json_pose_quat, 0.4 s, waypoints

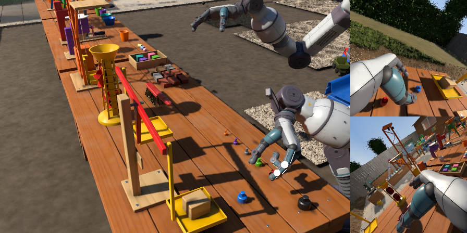R 756 41 327, 20 89 -42, 97 -23 -2, 119, tips 21 -14 152, 30 130 154, 6 130 155. L 408 639 84, 51 61 -60, 77 -64 1, 41, tips 21 -16 153, 22 -100 155, 8 -54 93. Camera 373 1413 694, 33 -80 -50, -93 -36 -3
{"right": {"position": [0.756, 0.041, 0.327], "rotation": [0.340, -0.663, -0.521, -0.417], "gripper": 0.119, "thumb": [0.021, -0.014, 0.152], "index": [0.030, 0.130, 0.154], "middle": [0.006, 0.130, 0.155]}, "left": {"position": [0.408, 0.639, 0.084], "rotation": [0.186, -0.809, -0.383, -0.405], "gripper": 0.041, "thumb": [0.021, -0.016, 0.153], "index": [0.022, -0.100, 0.155], "middle": [0.008, -0.054, 0.093]}}

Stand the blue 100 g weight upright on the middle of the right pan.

{"right": {"rotation": [0.340, -0.663, -0.521, -0.416]}, "left": {"position": [0.422, 0.655, 0.053], "rotation": [0.187, -0.812, -0.383, -0.398], "gripper": 0.042, "thumb": [0.021, -0.015, 0.153], "index": [0.021, -0.101, 0.154]}}
